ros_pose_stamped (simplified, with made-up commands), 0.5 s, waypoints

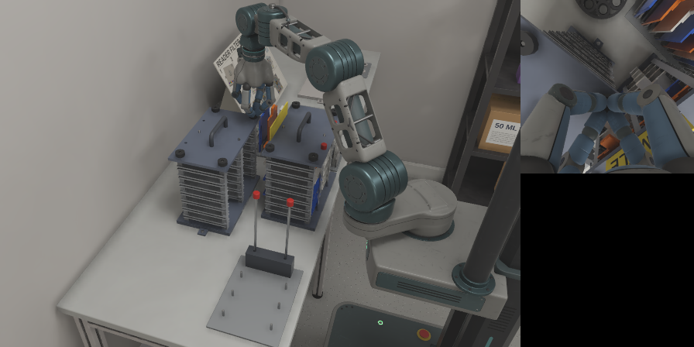R 558 -149 256, 1 0 -100, -100 7 -1, 7, tips 0 -14 154, 13 0 154, 0 12 154, -13 0 154. Base. Camera 167 965 951, 25 -75 -62, -95 -32 1
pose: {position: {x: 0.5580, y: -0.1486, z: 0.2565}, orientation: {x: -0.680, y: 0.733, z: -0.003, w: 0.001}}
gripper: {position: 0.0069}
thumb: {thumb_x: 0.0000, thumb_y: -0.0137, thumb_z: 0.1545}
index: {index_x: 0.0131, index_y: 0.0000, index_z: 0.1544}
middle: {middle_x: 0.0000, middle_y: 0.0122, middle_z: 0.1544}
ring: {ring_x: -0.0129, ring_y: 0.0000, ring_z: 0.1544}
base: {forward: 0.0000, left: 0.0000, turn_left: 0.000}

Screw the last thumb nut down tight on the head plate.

pose: {position: {x: 0.5582, y: -0.1486, z: 0.2565}, orientation: {x: -0.680, y: 0.733, z: -0.001, w: 0.001}}
gripper: {position: 0.0061}
thumb: {thumb_x: 0.0000, thumb_y: -0.0177, thumb_z: 0.1550}
index: {index_x: 0.0146, index_y: 0.0000, index_z: 0.1535}
middle: {middle_x: 0.0000, middle_y: 0.0148, middle_z: 0.1535}
ring: {ring_x: -0.0144, ring_y: 0.0000, ring_z: 0.1535}
